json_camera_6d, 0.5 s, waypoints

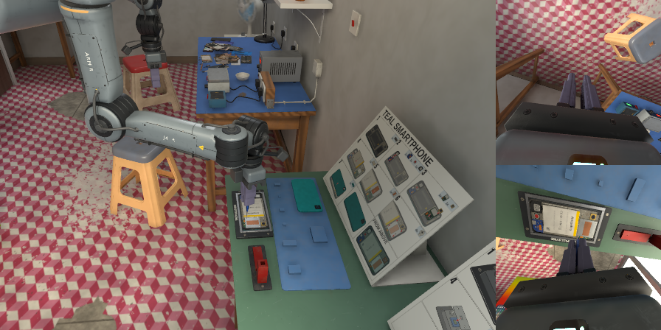R 0 92 970, -3 81 58, 44 53 -73, 7. L -340 -305 1328, -3 82 57, -31 -55 77, 15. Base. Camera 721, 3 -82 -58
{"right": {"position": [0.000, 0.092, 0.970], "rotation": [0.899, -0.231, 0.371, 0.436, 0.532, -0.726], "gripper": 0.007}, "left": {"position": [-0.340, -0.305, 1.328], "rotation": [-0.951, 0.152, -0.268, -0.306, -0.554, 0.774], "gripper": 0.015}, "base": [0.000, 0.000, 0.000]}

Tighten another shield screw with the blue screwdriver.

{"right": {"position": [-0.003, 0.095, 0.973], "rotation": [0.912, -0.214, 0.349, 0.409, 0.540, -0.736], "gripper": 0.000}, "left": {"position": [-0.340, -0.305, 1.328], "rotation": [-0.951, 0.152, -0.268, -0.306, -0.554, 0.774], "gripper": 0.015}, "base": [0.000, 0.000, 0.000]}
